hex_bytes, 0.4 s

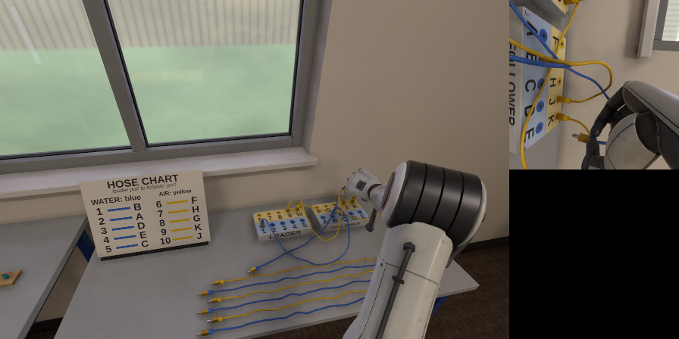R 470 626 760, 62 58 53, -64 -3 77, 0, tips 24 51 156, 26 78 158, 10 64 89, -14 61 79, -31 59 72. Base. Camera 775, 0 56 83, 100 0 0

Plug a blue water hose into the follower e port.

9BE7E09318237997E3FFF800800800800800800800800800800800800800800800800800800
